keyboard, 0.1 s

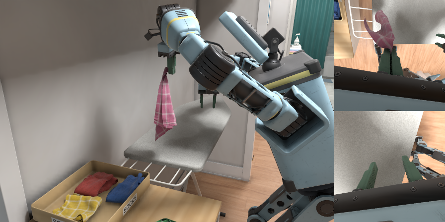R 220 454 1404, 0 100 0, 100 0 -4, 55. L 18 191 1034, 5 97 25, 50 -24 84, 2. Base. Camera 1466, 0 33 95, 100 1 0

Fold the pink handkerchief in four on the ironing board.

L> f1 w2 e2 x2
